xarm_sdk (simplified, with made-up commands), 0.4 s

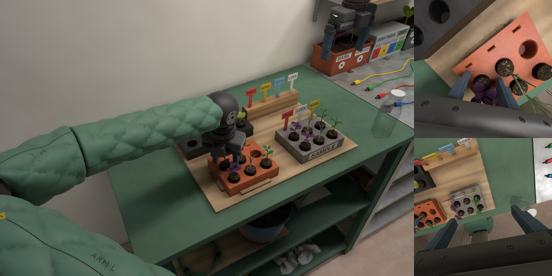R 700 -241 298, 0 0 -100, 0 -100 0, 110. L 657 151 64, 10 -9 -99, -71 -70 -1, 52. Camera 124 388 670, 71 -25 -66, -38 -92 -6
right.set_servo_cartesian([700.2, -240.6, 298.3, 179.9, 0.1, 0.0])
right.set_gripper_position(850)
left.set_servo_cartesian([657.2, 151.0, 63.6, -179.6, -7.7, -45.7])
left.set_gripper_position(402)

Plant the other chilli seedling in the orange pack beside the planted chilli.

right.set_servo_cartesian([700.4, -240.5, 298.2, 179.9, 0.1, 0.0])
left.set_servo_cartesian([656.7, 151.6, 116.1, -179.7, -6.5, -43.3])
